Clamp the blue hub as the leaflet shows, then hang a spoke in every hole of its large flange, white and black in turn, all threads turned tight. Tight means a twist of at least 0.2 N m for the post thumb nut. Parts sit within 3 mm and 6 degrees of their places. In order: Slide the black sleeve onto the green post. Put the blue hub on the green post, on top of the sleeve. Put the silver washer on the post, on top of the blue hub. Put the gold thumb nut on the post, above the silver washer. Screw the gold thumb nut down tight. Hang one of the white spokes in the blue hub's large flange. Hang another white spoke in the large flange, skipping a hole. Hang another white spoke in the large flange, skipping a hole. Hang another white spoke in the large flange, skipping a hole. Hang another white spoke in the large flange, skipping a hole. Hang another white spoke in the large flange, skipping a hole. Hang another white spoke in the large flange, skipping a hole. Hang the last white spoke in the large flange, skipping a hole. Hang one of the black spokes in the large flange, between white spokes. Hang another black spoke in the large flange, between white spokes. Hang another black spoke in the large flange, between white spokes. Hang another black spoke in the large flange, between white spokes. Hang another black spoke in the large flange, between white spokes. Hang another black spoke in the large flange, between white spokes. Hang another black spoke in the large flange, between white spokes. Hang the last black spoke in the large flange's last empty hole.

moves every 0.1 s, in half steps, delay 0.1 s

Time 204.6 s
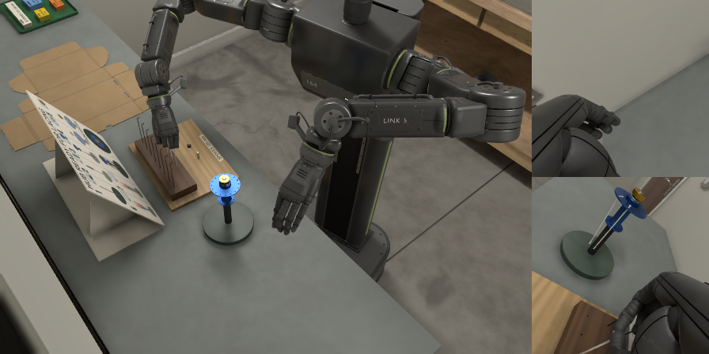C549 R434754495500600500533500405000t515532590i517542591m505537560r491534553l482533548e438693587 L509703401500600500560500580080t513510603i518411604m503410605r489410602l476412586e600657422

R502470500t500503499i500497498r500500498l501501498
R504478500m500500497r500500498
Rr500500498l500500498
R502494500m500500497r500501498l500500498
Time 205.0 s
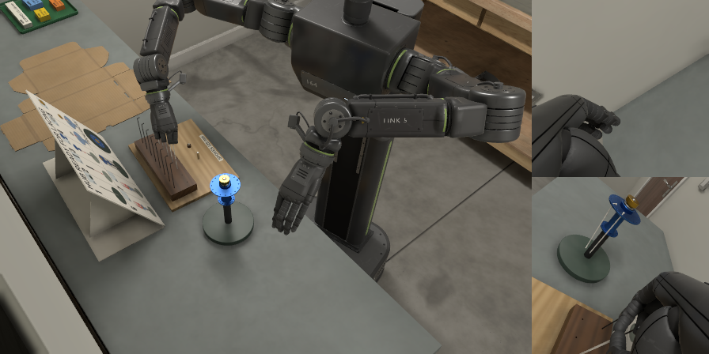C549 R434751495500600500533500405000t514532590i516542592m505537557r492534551l483534546e438693588 L509703402500600500560500580080t513510603i518411604m503410605r489410602l476412586e600657422

hold
hold
hold
R502480500
R502460500
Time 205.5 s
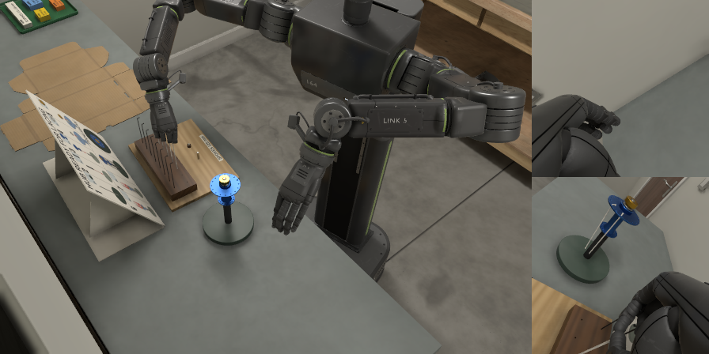C549 R434751495500600500533500405000t514532590i516543592m505537555r492535550l482534544e438693588 L509703401500600500560500580080t513510603i518411604m503410605r489410602l476412586e600657422

R504436500
R504420502
R504396502
R504380498500502500500t501504498i501496497r500501499l500501500
